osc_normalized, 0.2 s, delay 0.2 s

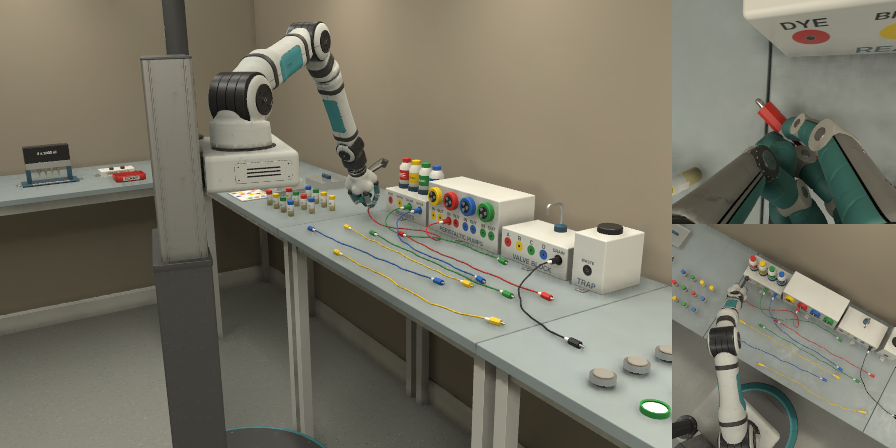R 532 557 43, 35 42 -84, -57 -61 -55, 20, tips 0 30 93, 10 -2 148, -4 -9 129, 7 -12 111, -8 -2 147. Base. Camera -124 -1477 578, 25 93 -27, 96 -27 -3

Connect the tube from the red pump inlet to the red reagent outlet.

[-0.031, 0.021, -0.035, 0.067, -0.035, 0.202, 0.69, 0.000, 0.000, 0.000, 0.000, 0.000, 0.000, 0.000, 0.000, 0.000, 0.000, 0.000, 0.000, 0.000, 0.000, 0.000, 0.000, 0.000, 0.000]
